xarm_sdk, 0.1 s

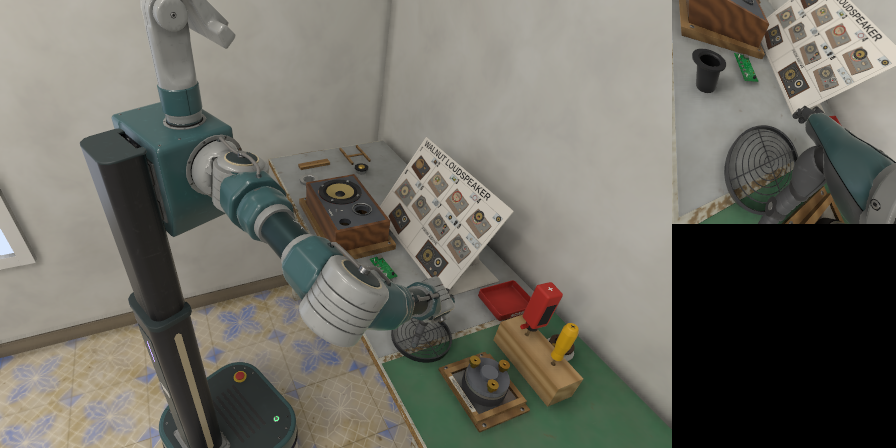R 354 -450 61, 2 0 -100, 93 38 2, 96, tips 16 -36 106, 21 130 107, 4 130 108, -12 131 104, -30 123 86. Base. Camera -298 -782 898, 56 55 -62, 72 -69 3
arm.set_servo_cartesian([353.6, -449.6, 60.9, 179.0, 0.2, 112.2])
arm.set_gripper_position(850)
arm.move_thumb(15.6, -36.0, 106.3)
arm.move_index(20.9, 129.9, 106.9)
arm.move_middle(4.2, 130.5, 107.9)
arm.move_ring(-12.3, 131.1, 104.2)
arm.move_little(-29.8, 122.5, 86.4)
base.move(0.0, 0.0, 0.0)

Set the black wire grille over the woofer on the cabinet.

arm.set_servo_cartesian([352.7, -448.3, 37.2, 179.1, 0.2, 112.2])
arm.move_thumb(15.6, -35.9, 106.3)
arm.move_index(20.8, 129.9, 106.4)
arm.move_middle(4.3, 130.4, 108.0)
arm.move_ring(-12.4, 130.4, 104.6)
arm.move_little(-30.5, 124.3, 84.2)
